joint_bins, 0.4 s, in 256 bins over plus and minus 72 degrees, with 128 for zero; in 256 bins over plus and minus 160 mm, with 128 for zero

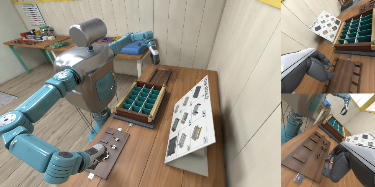R joints 96 85 -86 83 127 -83 -86, 427 -472 77, 0 0 -100, 16 99 0, 3, tips 18 33 106, 18 59 108, 7 43 66. L joints 119 92 -91 127 99 -66 1, 425 335 170, 0 0 -100, -82 57 0, 18, tips 15 -30 124, 21 -63 126, 4 -63 125. Torso joints 214. Base. Camera 726 -631 660, -33 71 -63, 93 37 -7

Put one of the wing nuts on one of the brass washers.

130 122 135 148 124 134 153 0 128 128 128 128 128 128 128 129 127 128 128 128 128 128 128 128 49 128 128 128 128 128 128 128 128 128 128 128 128 128
